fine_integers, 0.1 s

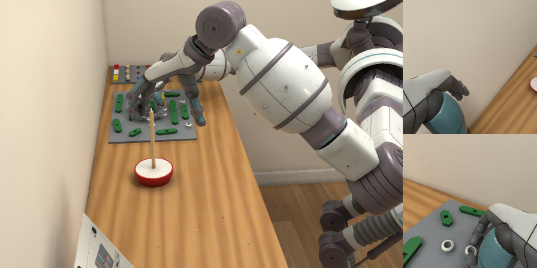R 893 -52 14, -18 33 -93, 88 48 0, 7, tips 24 37 133, 27 75 135, 9 53 89. L 575 643 422, 0 0 -100, -100 0 0, 119, tips 21 14 152, 30 -130 154, 6 -130 154. Base. Camera 276 1542 904, 21 -85 -49, -97 -25 1
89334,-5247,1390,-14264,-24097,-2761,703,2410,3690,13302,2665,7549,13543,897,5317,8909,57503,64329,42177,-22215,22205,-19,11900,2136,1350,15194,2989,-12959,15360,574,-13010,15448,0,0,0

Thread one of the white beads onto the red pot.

88932,-4081,4213,-14264,-24103,-2776,0,2393,3983,13184,2649,7259,13423,887,5357,8589,57490,64339,42187,-22214,22204,-20,11900,2136,1350,15194,2989,-12959,15360,574,-13011,15448,-5,-17,1
